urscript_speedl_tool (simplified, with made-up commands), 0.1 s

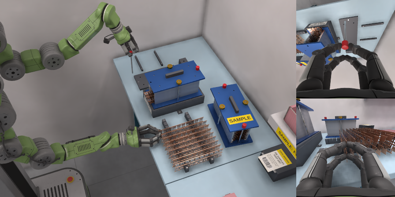R 12 1234 841, 99 1 15, 15 0 -99, 0, tips 19 -3 144, 18 7 145, -18 8 145, -18 -3 145. L -102 1028 1195, 41 91 7, -17 0 99, 12, tips 18 12 146, 18 -16 146, -18 -6 146, -18 4 146. Base. Camera 1278, -2 76 65, 100 3 0

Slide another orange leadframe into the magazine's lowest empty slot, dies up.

right: speedl(in_tool([-0.006, 0.004, -0.015, 0.35, 0.02, -0.01]), a=5)
right: rq_move(255)
right: set_thumb([0.000, 0.000, 0.000])
right: set_index([0.000, 0.000, 0.000])
right: set_middle([0.000, 0.000, 0.000])
right: set_ring([0.000, 0.000, 0.000])
left: speedl(in_tool([0.000, -0.003, -0.001, 0.00, 0.00, 0.00]), a=5)
left: rq_move(255)
left: set_thumb([0.000, 0.000, 0.000])
left: set_index([0.000, 0.000, 0.000])
left: set_middle([0.000, 0.000, 0.000])
left: set_ring([0.000, 0.000, 0.000])
set_base([0.000, 0.000, 0.00])
